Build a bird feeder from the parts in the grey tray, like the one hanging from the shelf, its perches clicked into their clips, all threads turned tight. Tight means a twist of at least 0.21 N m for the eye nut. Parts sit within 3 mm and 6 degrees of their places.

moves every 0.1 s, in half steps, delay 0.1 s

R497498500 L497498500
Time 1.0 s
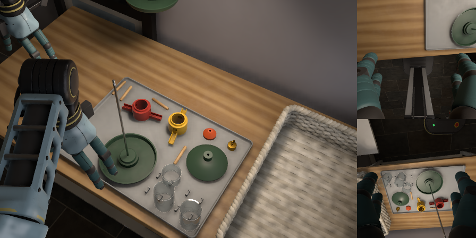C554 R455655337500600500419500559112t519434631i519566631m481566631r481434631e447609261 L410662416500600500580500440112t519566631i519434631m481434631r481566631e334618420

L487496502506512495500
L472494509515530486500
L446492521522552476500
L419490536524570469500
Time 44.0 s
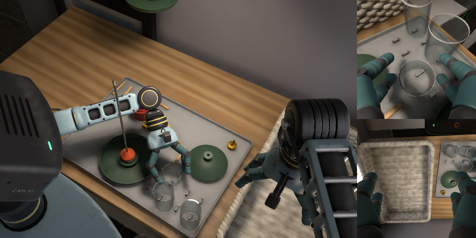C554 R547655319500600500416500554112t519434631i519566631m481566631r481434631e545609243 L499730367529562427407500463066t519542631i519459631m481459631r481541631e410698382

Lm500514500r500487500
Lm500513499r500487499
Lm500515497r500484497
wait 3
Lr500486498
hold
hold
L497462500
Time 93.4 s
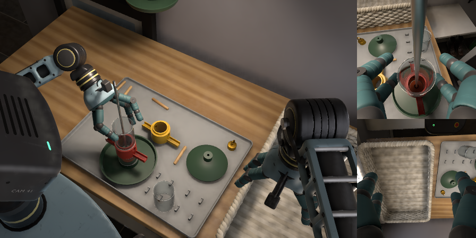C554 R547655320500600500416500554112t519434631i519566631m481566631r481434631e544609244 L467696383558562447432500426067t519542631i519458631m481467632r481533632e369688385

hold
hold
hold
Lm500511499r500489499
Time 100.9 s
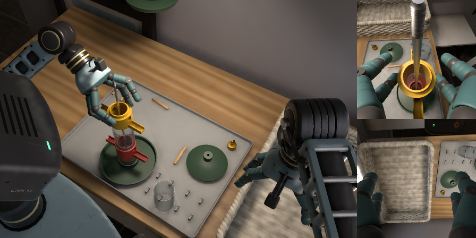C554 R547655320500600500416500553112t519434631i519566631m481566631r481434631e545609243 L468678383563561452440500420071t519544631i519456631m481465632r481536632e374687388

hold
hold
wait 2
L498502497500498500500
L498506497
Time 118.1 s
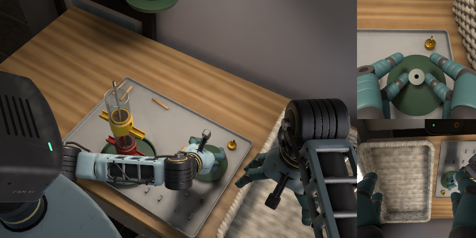C554 R547655319500600500416500554112t519434631i519566631m481566631r481434631e544609244 L525725383542564565584500446038t519527631i519473631m481482632r481519632e428704361

L497462500500502500500
L495422496500506500500
L486380491500516500500e508484527
L469358483500524500500e502482536
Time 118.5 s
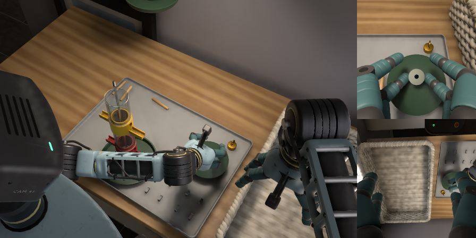C554 R547655319500600500416500554112t519434631i519566631m481566631r481434631e544609244 L525718383543564564583500444038t519527631i519473631m481482632r481519632e429703361

L451350475500528500500e496484538
L434348470500530500500e495484534
L423354475500532500500e495482534
L419356486500536500500e498476537
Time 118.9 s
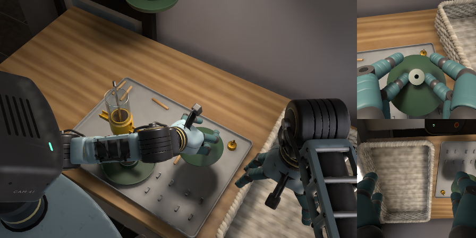C554 R547655319500600500416500554112t519434631i519566631m481566631r481434631e544609244 L517693379553564555572500431038t519527631i519473631m481482632r481519632e428701367

L419360506500540500500e501472542
L422362527500546500500e504464545
L428366545501552502500e502454556
L431370558503556500500e485432582
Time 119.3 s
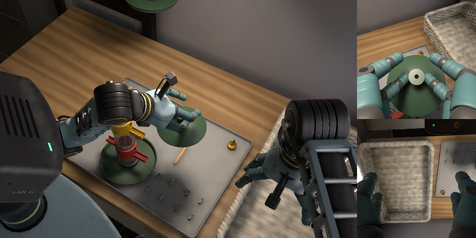C554 R547655319500600500416500553112t519434631i519566631m481566631r481434631e544609244 L504669380565565540553499415038t519527631i519473631m481482632r481519632e428697374

L432376566502558499500e457414606
L430380573502560499500e430400613
L425384577500562500500e409394605
L420388576499564498500e394394588
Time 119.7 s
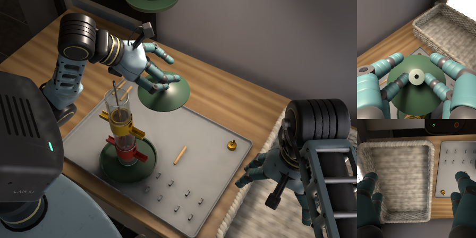C554 R547655320500600500416500553112t519434631i519566631m481566631r481434631e544609243 L494649391574565516520500402038t519527631i519473631m481482632r481519632e422684390

L407400573499566498500e388400568
L394412568498566497500e391410548
L375434557499564496500e382424530
L362456543499562496500e377442513
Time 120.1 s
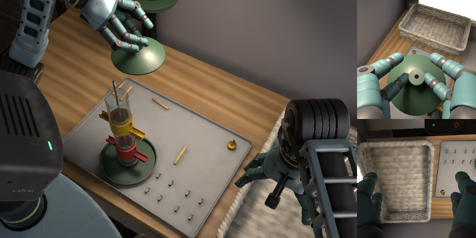C554 R547655320500600500416500554112t519434631i519566631m481566631r481434631e545609243 L478633402574565486482500402038t519527631i519473631m481482632r481519632e404666403

L355482525499558498500e368456498
L358502508499554498500e368462485
L386512492499550498500e398474482
L420514478499546498500e432482484
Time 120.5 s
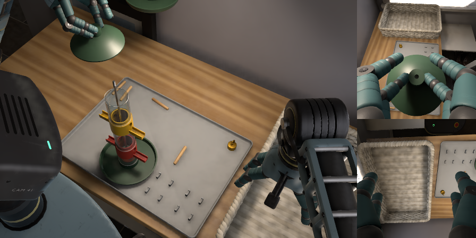C554 R547655320500600500416500553112t519434631i519566631m481566631r481434631e545609243 L454631406567564462450500413038t519527631i519473631m481482632r481519632e383658403

L469512466498536501500e472484493
L505506461498526501500
L517502469
hold
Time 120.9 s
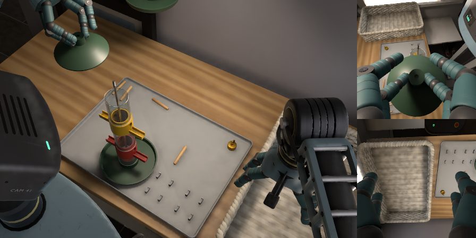C554 R547655320500600500416500554112t519434631i519566631m481566631r481434631e544609244 L449633400558564449433500425038t519527631i519473631m481482632r481519632e374655401

L502498493500502500500
hold
hold
L499500498
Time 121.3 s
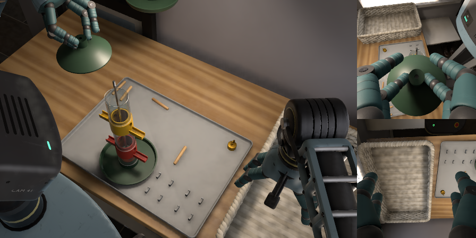C554 R547655320500600500416500553112t519434631i519566631m481566631r481434631e544609243 L450633399557564448432500426038t519527631i519473631m481482632r481519632e376655402

L512500486
L535500463
L558500444
L574500429
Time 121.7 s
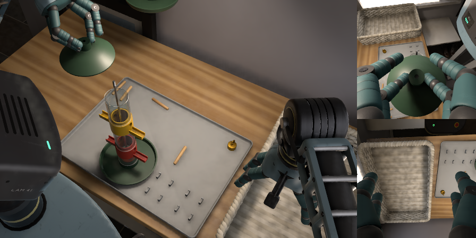C554 R547655320500600500416500554112t519434631i519566631m481566631r481434631e545609243 L453633396557564448432500426038t519527631i519473631m481482632r481519632e377655402

L571502428
L560508440
L540512457
hold
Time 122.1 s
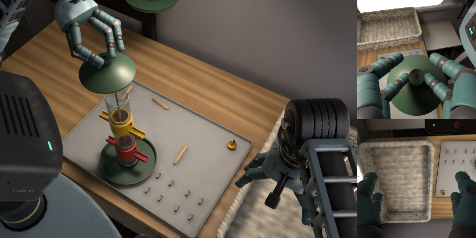C554 R547655320500600500416500554112t519434631i519566631m481566631r481434631e544609244 L465634385556564448432500427038t519527631i519473631m481482632r481519632e384655404

hold
hold
hold
hold
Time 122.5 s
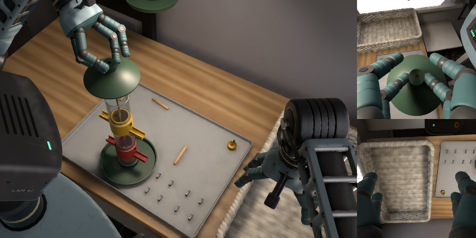C554 R547655320500600500416500553112t519434631i519566631m481566631r481434631e544609243 L467635383557564448432500426038t519527631i519473631m481482632r481519632e385656404

L499500498
L499506498
L498510497
L498512497
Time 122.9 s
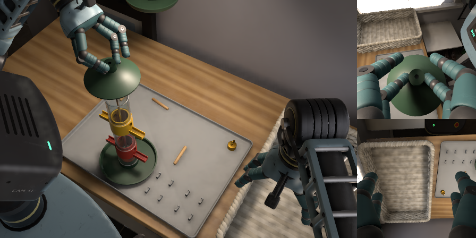C554 R547655320500600500416500554112t519434631i519566631m481566631r481434631e544609243 L467636383557564448432500426038t519527631i519473631m481482632r481519632e385656404

L498512497
L497512500
L497514500
L497514500
